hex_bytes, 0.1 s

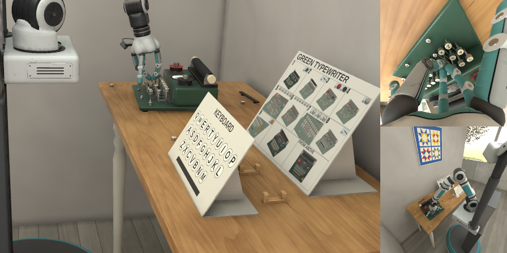R -104 501 1971, 26 97 1, 97 -26 4, 5, tips 0 -10 147, 113 -37 129, 7 9 147, -7 8 147, -113 -37 129. Base. Camera 580, 2 33 94, 100 -7 0

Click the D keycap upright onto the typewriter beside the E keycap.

8127F281C800800800F9C800800800800800800800800800800800800800800800800800800
